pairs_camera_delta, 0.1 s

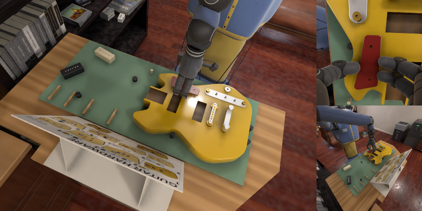R 100 -73 814, -7 52 85, -38 78 -50, 32, tips 0 -29 159, 15 26 160, -15 26 160. Base. Camera 716, 8 -52 -85

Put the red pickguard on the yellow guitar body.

position x=+0 y=+3 z=+3 grip=-14 thumb thumb_x=+0 thumb_y=+10 thumb_z=-4 index index_x=+0 index_y=-8 index_z=-3 middle middle_x=+0 middle_y=-8 middle_z=-3 | base forward=+0 left=+0 turn_left=+0.0
